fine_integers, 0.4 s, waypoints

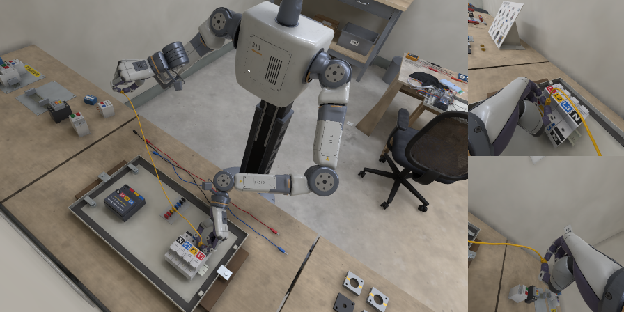R 502 -322 324, 35 -49 -80, 85 -19 49, 0, tips 18 35 107, 19 55 108, 6 45 62, -10 43 56, -22 42 51. L 651 166 67, 76 -20 -62, -30 -95 -6, 0, tips 21 -37 106, 19 -56 108, 6 -45 62, -10 -42 56, -22 -42 51. Base. Camera 938 361 942, -58 -29 -76, -58 80 14
50208,-32219,32358,20287,14561,52,0,1849,3538,10711,1910,5458,10812,643,4525,6220,-996,4336,5564,-2202,4214,5061,65129,16603,6696,27237,-4504,13231,0,2077,-3660,10608,1855,-5580,10777,628,-4528,6228,-1003,-4231,5611,-2204,-4211,5094,0,0,0

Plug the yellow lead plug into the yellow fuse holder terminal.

50273,-32213,32324,20288,14566,43,0,2143,5934,9013,2386,3250,8902,645,4445,6277,-1026,4274,5587,-2150,4171,5093,65521,16616,8431,27250,-4506,13179,43,1794,-3659,10618,1836,-5680,10774,628,-4328,7428,-1003,-4031,6611,-2104,-3911,5994,-1,17,-2
